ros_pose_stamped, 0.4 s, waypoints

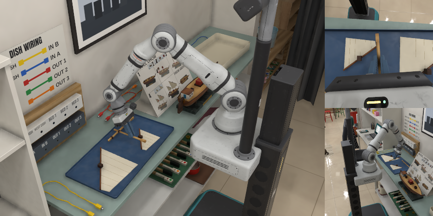R 450 247 86, -44 0 -90, -15 99 7, 7. Base. Camera -425 1306 1224, 45 -68 -58, -83 -55 0
pose: {position: {x: 0.4500, y: 0.2466, z: 0.0862}, orientation: {x: 0.082, y: -0.971, z: -0.019, w: 0.223}}
gripper: {position: 0.0074}
base: {forward: 0.0000, left: 0.0000, turn_left: 0.000}

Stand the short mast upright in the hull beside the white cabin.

pose: {position: {x: 0.4275, y: 0.1590, z: 0.1841}, orientation: {x: 0.232, y: -0.962, z: -0.113, w: 0.092}}
gripper: {position: 0.0000}
